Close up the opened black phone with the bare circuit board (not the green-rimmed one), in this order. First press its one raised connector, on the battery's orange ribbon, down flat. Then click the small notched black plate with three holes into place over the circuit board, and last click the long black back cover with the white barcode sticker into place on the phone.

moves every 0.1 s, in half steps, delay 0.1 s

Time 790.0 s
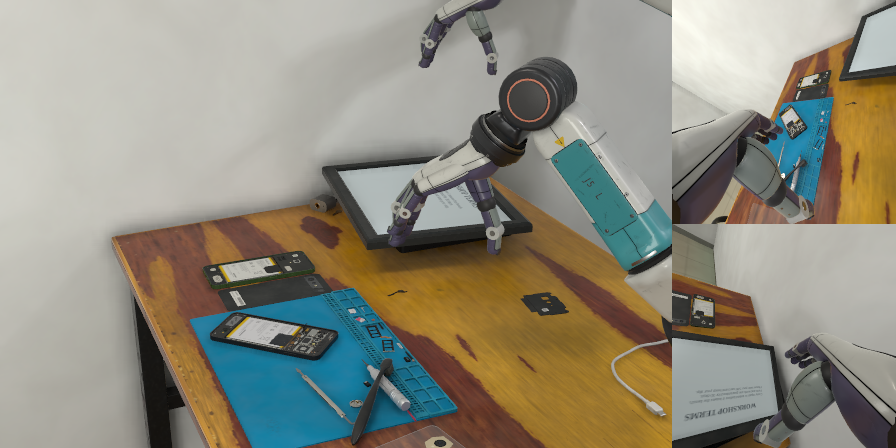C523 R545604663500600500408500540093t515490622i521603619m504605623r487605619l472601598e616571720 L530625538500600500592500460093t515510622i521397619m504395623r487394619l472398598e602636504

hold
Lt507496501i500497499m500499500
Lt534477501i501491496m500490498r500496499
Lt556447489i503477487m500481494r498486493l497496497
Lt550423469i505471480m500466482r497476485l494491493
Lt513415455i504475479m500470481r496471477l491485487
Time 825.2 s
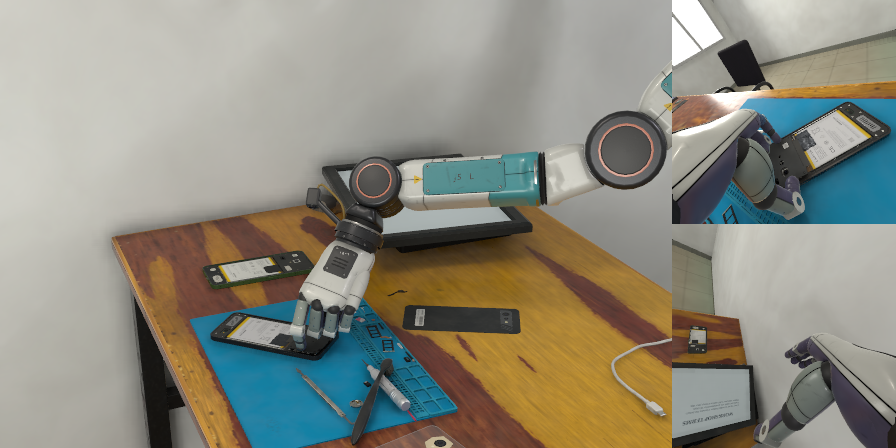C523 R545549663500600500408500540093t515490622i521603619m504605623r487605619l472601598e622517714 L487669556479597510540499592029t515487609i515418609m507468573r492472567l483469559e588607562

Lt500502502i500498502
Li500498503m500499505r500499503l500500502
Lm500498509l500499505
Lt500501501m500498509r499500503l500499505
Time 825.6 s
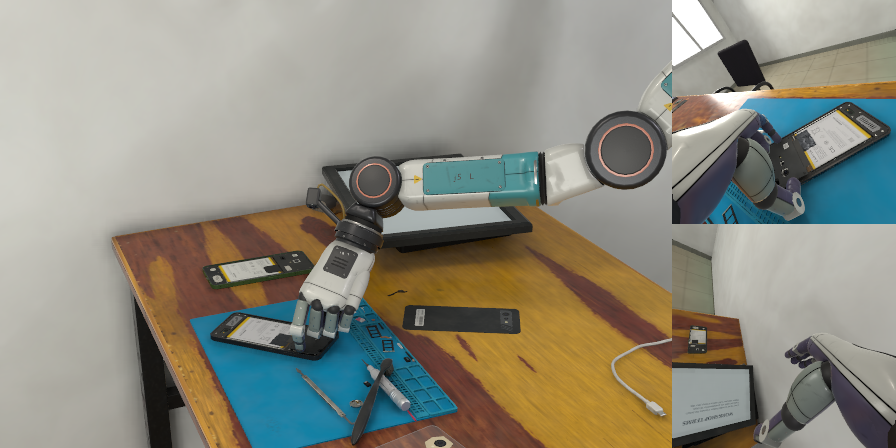C523 R545549663500600500408500540093t515490622i521603619m504605623r487605619l472601598e622517714 L487669556479597510540499592032t515488611i515416612m507467576r492471569l483470561e588607561

Lr499499503l500499506
L501496498r500499503l500500504
L501492498r500499502l500499502
L500488500r500500501l500500502
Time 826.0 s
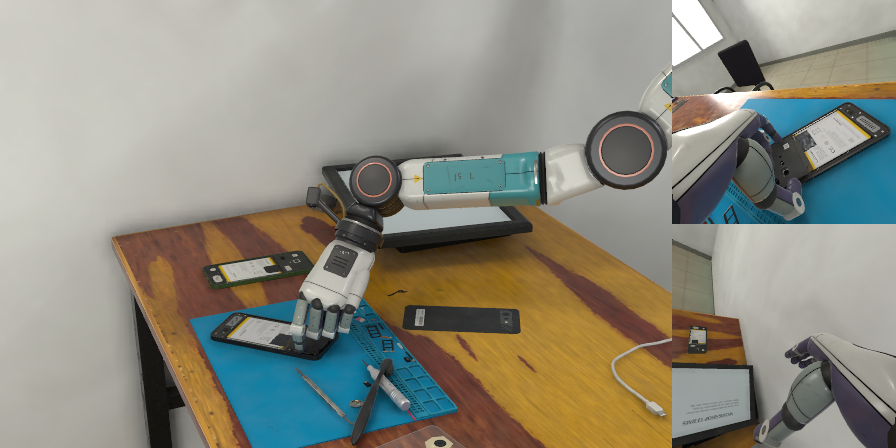C523 R545549663500600500408500540093t515490622i521603619m504605623r487605619l472601598e622517714 L487668556479597510540499592033t515489612i515416613m507466583r492470574l482469566e588607561

L500486500498498499500t500498497i500502497m500498504r499499503l500499504
L495494497496498488500t501494495i501505493l500499504
L489504498492500479500t501491494i501508493r500499502
L493504500493500484500t501490495i501509496
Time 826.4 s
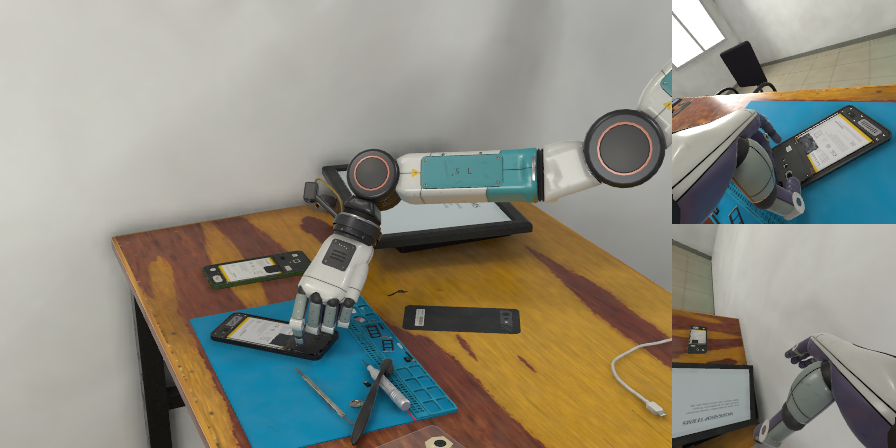C523 R545549663500600500408500540093t515490622i521603619m504605623r487605619l472601598e622517714 L486667556485599508539498592028t516485608i516420608m507464586r491469578l482468570e583602564

Lt500499499i500500499
Lt501496499i501504499m500501498r500501497l501500499
Lt501498499m499500500r500500499l500500501
Lt501496499i501505500m500500501
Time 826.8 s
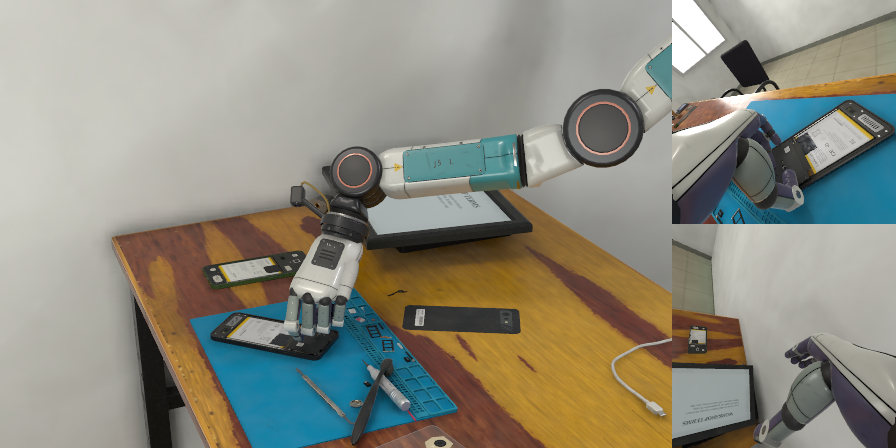C523 R545549663500600500408500540093t515490622i521603619m504605623r487605619l472601598e622517714 L486667556490599506539499592018t517478605i517426605m507464586r492469577l482468569e581600565

Lt500501500i500501500
Lt500498499i500503499m500500498r500501498l501500499
L501502498i500501500m500499500r499500500l501499500
L501510498i500503500m500500499r500500499l501500500
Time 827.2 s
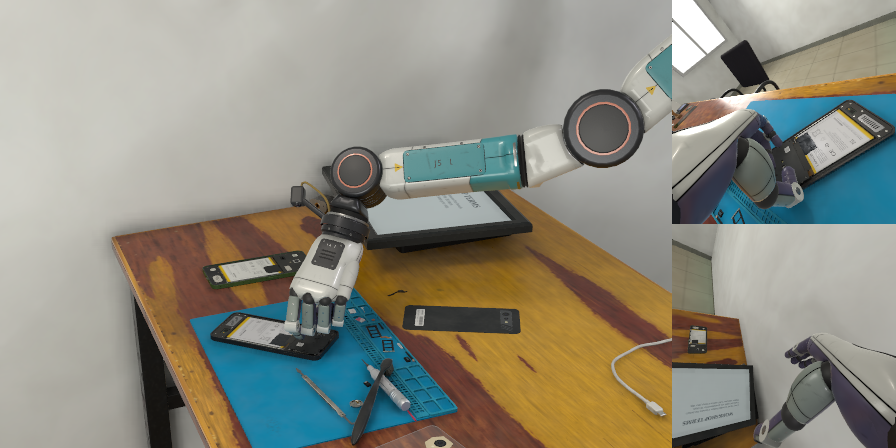C523 R545549663500600500408500540093t515490622i521603619m504605623r487605619l472601598e622517714 L486667556490599506539499592014t517475604i517430605m506464585r491469577l482468569e581600565

L500512500i500500501m500500501r500500501l500499501
L500512500t500499500i500502500r500500499l500500501
L500508500t500500501i500499500r500500501
L500506500r499500500
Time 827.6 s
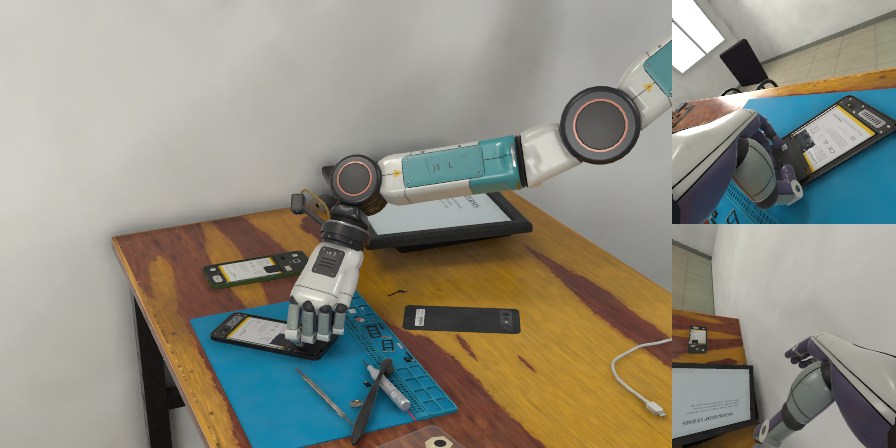C523 R545549663500600500408500540093t515490622i521603619m504605623r487605619l472601598e622517714 L486670555490599506539499592012t517474604i518431605m506464586r491469578l481468570e580599566

L502506501t500501500r500501500
L502508501r500500499
L502510501
L502512501i499498502
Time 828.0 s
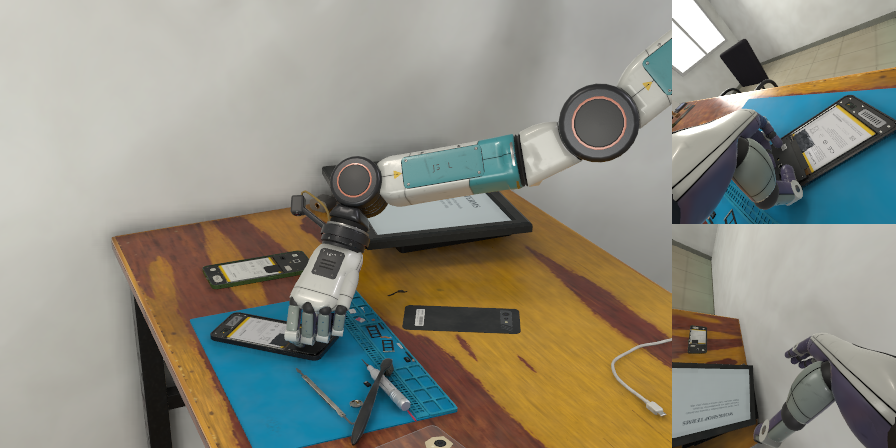C523 R546549663500600500408500540093t515490622i521603619m504605623r487605619l472601598e622517714 L486670555489599505538499592012t517475603i518431604m506464586r491469578l481468570e580599566

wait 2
Lt501501501
Li499497502
Lt501501502
Li499497503
hold
L504514500i499496503
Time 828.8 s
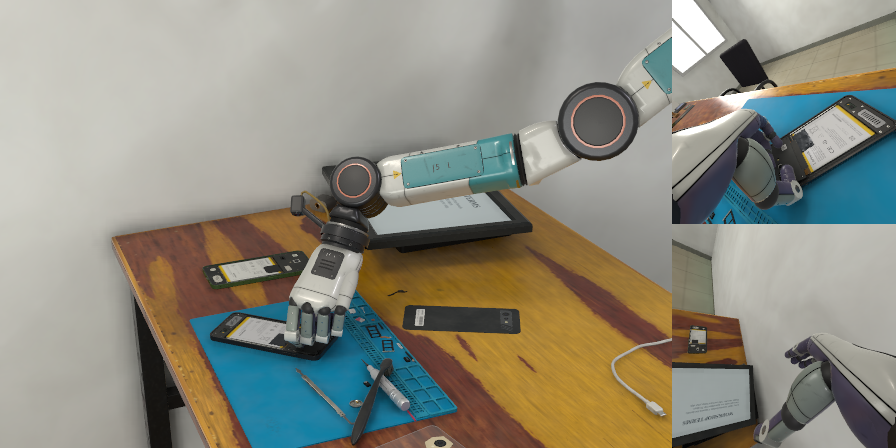C523 R546549663500600500408500540093t515490622i521603619m504605623r487605619l472601598e622517714 L486670556489599506539499592012t517475604i517431605m506464586r491469578l481468570e580599566

hold
L504516500
Lt501501501
Li499495503
hold
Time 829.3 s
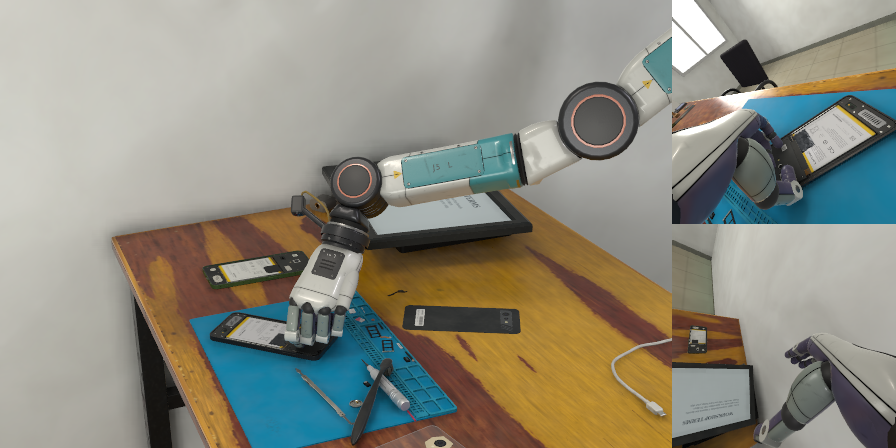C523 R546549663500600500408500540093t515490622i521603619m504605623r487605619l472601598e622517714 L486670555489599505539500592012t517475604i517431605m506464586r491469578l481468570e580599567

Li499494503
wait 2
L504498500t501504501i498490502
L504474500t501509502i498485502
L519450504501498498500t498510503i497482502
L546436513502494501500t497510505i498491505
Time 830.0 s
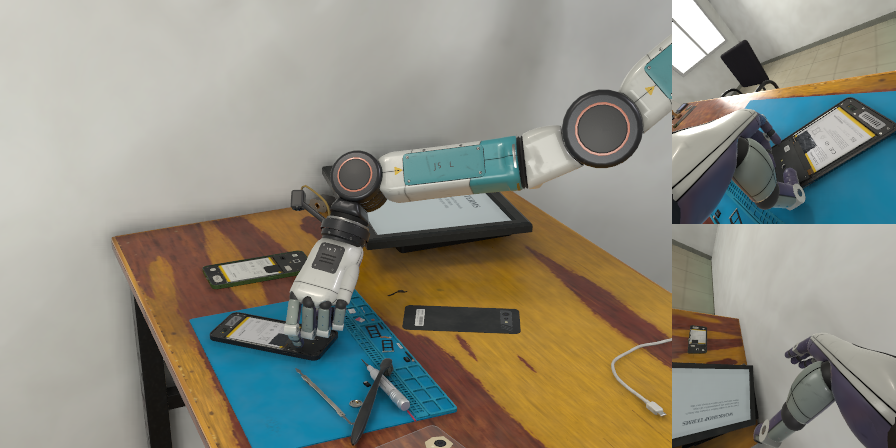C523 R545549663500600500408500540093t515490622i521603619m504605623r487605619l472601598e622517714 L487665556490599506538499592027t518483607i515416607m506464586r491469578l481468570e583603564

L574450521501488503500t498510510i500496510e566556468
L592474525501486503500t499507509i501499509e576556475
L602492529501486503500i501500505e580554487
L605498531502484504500e580548495
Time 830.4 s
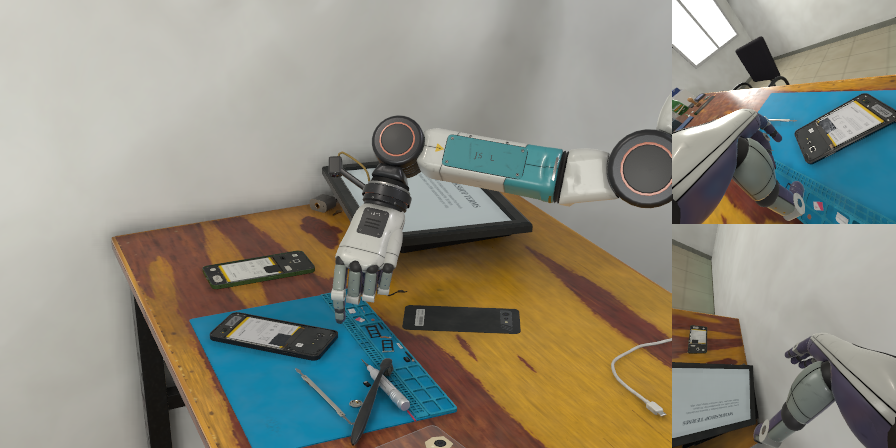C523 R545549663500600500408500540093t515490622i521603619m504605623r487605619l472601598e622517714 L506658561486599505529499596040t515493617i515411617m506464586r491469578l481468570e600615559

L605500531501484503500
L602504531501484503500
L596508530501486503500
L587510527501488503500
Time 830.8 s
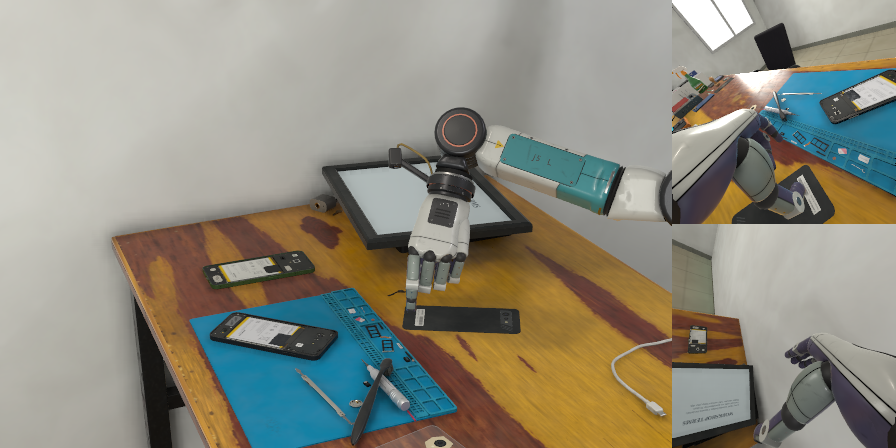C523 R545549663500600500408500540093t515490622i521603619m504605623r487605619l472601598e622517714 L528658568482598504518499598040t515493617i515412618m506464586r491469578l481468570e617623559

L569510521499490502500
L552508515499492502500
L533506508500494500500
L514502504
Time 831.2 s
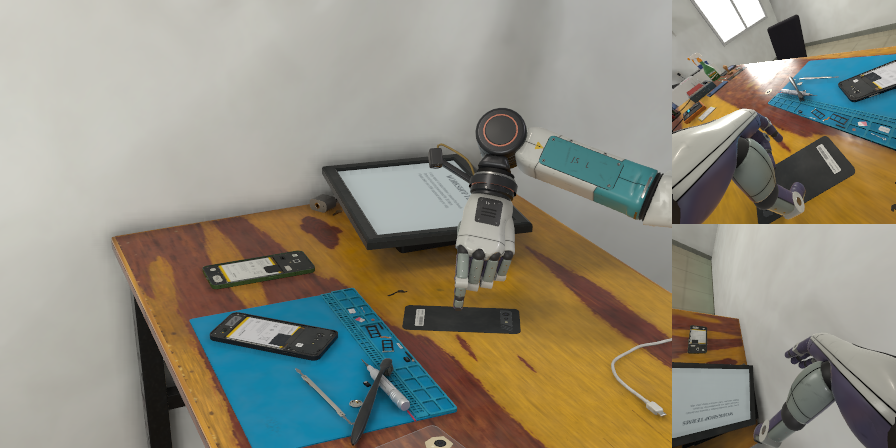C523 R545549663500600500408500540093t515490622i521603619m504605623r487605619l472601598e622517714 L539660571480598503512499599040t515493617i515412618m506464586r491469578l481468570e626626561

hold
hold
L500518504
L499536509e501500503
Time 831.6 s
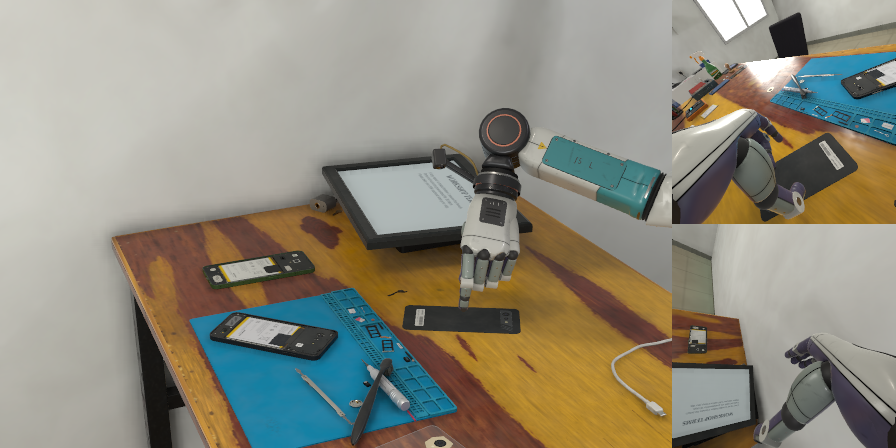C523 R545549663500600500408500540093t515490622i521603619m504605623r487605619l472601598e622517714 L539662572481598503512499599040t515493617i515412618m506464586r491469578l481468570e626626562

L500540507e502500501
L500534504
L502526501
L500516500
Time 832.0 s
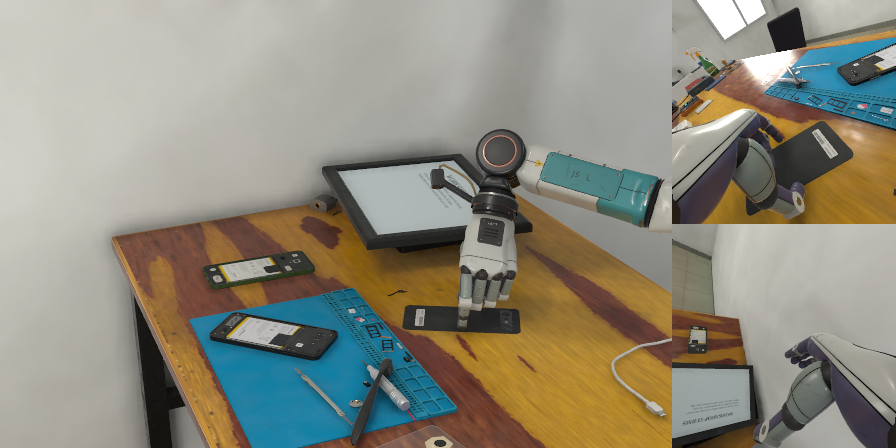C523 R545549663500600500408500540093t515490622i521603619m504605623r487605619l472601598e622517714 L539669573481598503512499599040t515493617i515412618m506464586r491469578l481468570e627626562

L501510498
L501514498
Lt500496494i500504495
Lt500495492i500505493
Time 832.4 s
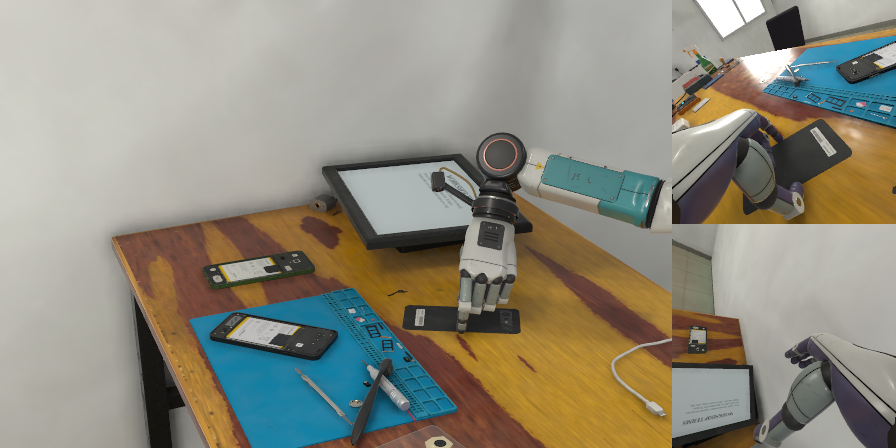C523 R546549663500600500408500540093t515490622i521603619m504605623r487605619l472601598e622517714 L539670573480598504512498599038t516492615i515412617m506464586r491469578l481468570e627626562

L501510498t500494493i500506493
Lt500494495i500507493
Lt500497501i500506501
Lt499495501i501510502m500501496r500501496l501500497
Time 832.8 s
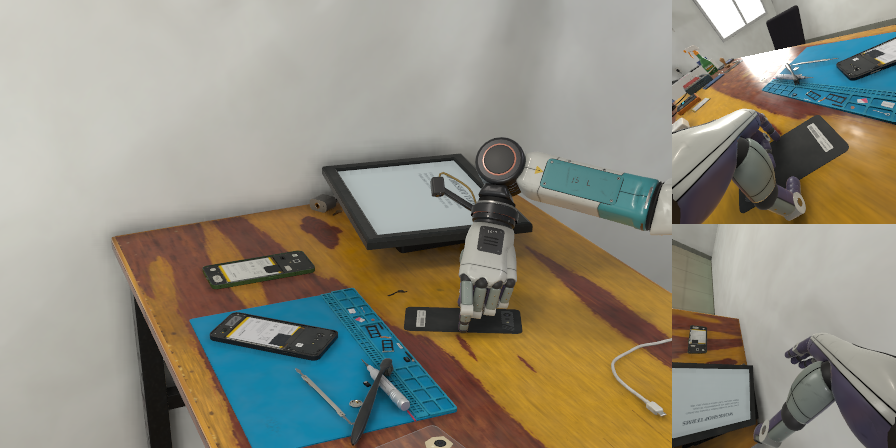C523 R545549663500600500408500540093t515490622i521603619m504605623r487605619l472601598e622517714 L539671573481598503512499599034t516488609i515413609m506464586r491469578l481468570e627626562

Lm500502496l502501496
Lm500502496r500501496
Lm500502496r500501496l502500496
Lm500501496r500501496l502500496
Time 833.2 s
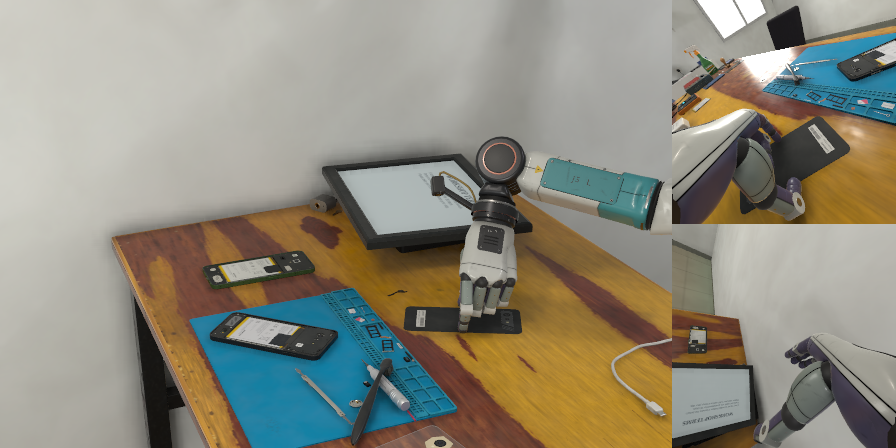C523 R545549663500600500408500540093t515490622i521603619m504605623r487605619l472601598e622517714 L539671573481598503512499599033t516488611i515414612m506466581r491470574l483469566e627626563

Lm500501496r500501496l501500496
L500500500t499494499m500501496r500501496l501500496
L500494500m500501496r500501496
L500488500m500500496r500501496
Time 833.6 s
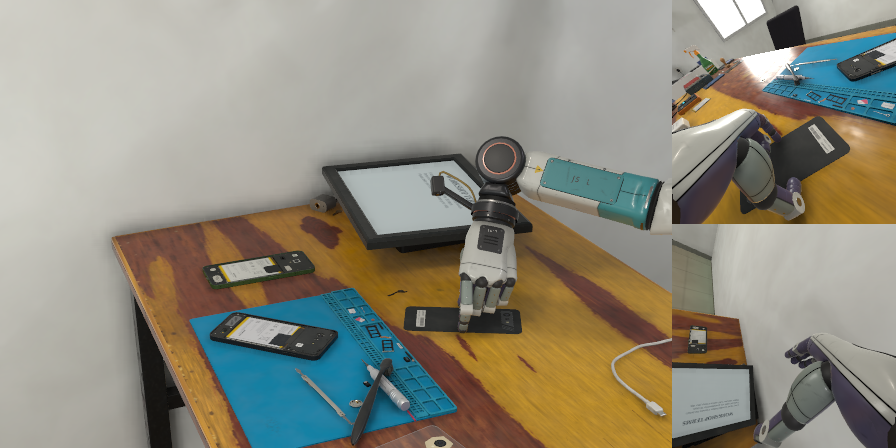C523 R545549663500600500408500540093t515490622i521603619m504605623r487605619l472601598e622517714 L539671573481598503512499599032t515488611i515414612m506468576r492471569l483469560e627626562

L500484500
L500482500
L497478498
L492474498
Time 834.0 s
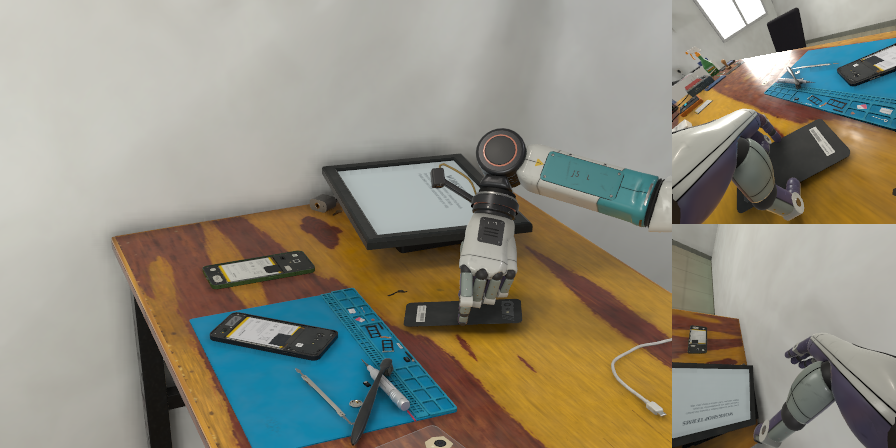C523 R545549663500600500408500540093t515490622i521603619m504605623r487605619l472601598e622517714 L539667573481598503512499599032t515488611i515414612m506467574r492472568l483469559e626626562

L489474498
L489478498
L488482500
L491488499
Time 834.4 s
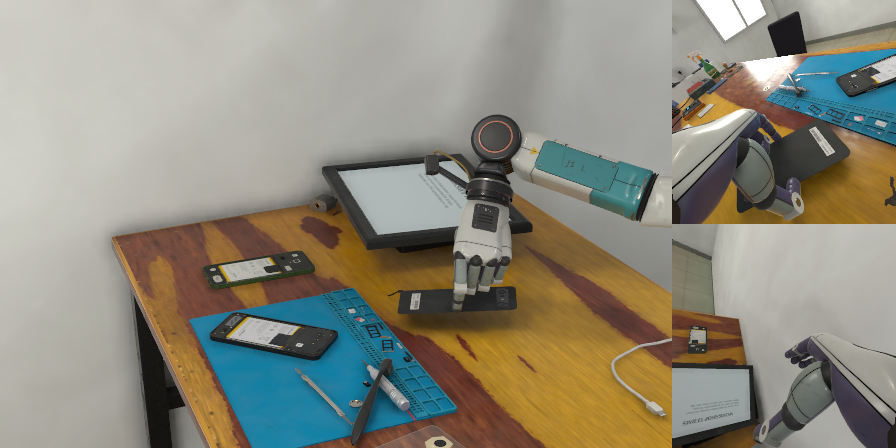C523 R545549663500600500408500540093t515490622i521603619m504605623r487605619l472601598e622517714 L536662573481598503512499599032t515488611i515414612m506467574r492472568l483469559e624626563

L496494500
hold
hold
hold
L481488493500502500500
